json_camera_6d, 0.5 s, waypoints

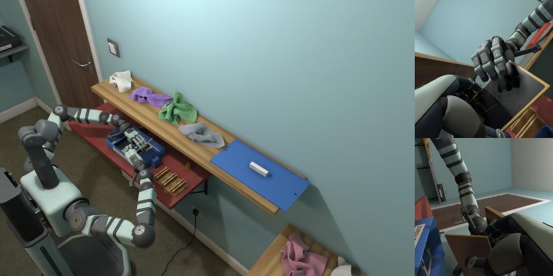R -368 78 1609, -16 -16 97, -61 -76 -22, 26, tips 13 20 104, 18 59 105, 4 59 105, -11 60 102. L -336 54 1647, 50 85 17, -48 11 87, 63, tips 13 -1 105, 18 -78 105, 3 -74 105, -10 -77 102. Base. Camera 2116, 1 -73 -69
{"right": {"position": [-0.368, 0.078, 1.609], "rotation": [-0.779, 0.627, -0.022, -0.607, -0.762, -0.225], "gripper": 0.026, "thumb": [0.013, 0.020, 0.104], "index": [0.018, 0.059, 0.105], "middle": [0.004, 0.059, 0.105], "ring": [-0.011, 0.060, 0.102]}, "left": {"position": [-0.336, 0.054, 1.647], "rotation": [-0.720, 0.518, -0.461, -0.479, 0.110, 0.871], "gripper": 0.063, "thumb": [0.013, -0.001, 0.105], "index": [0.018, -0.078, 0.105], "middle": [0.003, -0.074, 0.105], "ring": [-0.010, -0.077, 0.102]}, "base": [0.000, 0.000, 0.000]}

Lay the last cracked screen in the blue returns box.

{"right": {"position": [-0.367, 0.078, 1.605], "rotation": [-0.779, 0.627, -0.016, -0.610, -0.763, -0.212], "gripper": 0.026, "thumb": [0.013, 0.019, 0.104], "index": [0.018, 0.059, 0.105], "middle": [0.004, 0.059, 0.105], "ring": [-0.011, 0.060, 0.102]}, "left": {"position": [-0.336, 0.054, 1.647], "rotation": [-0.726, 0.506, -0.465, -0.479, 0.112, 0.871], "gripper": 0.049, "thumb": [0.015, -0.018, 0.105], "index": [0.018, -0.066, 0.105], "middle": [0.003, -0.073, 0.105], "ring": [-0.010, -0.075, 0.103]}, "base": [0.000, 0.001, 0.000]}
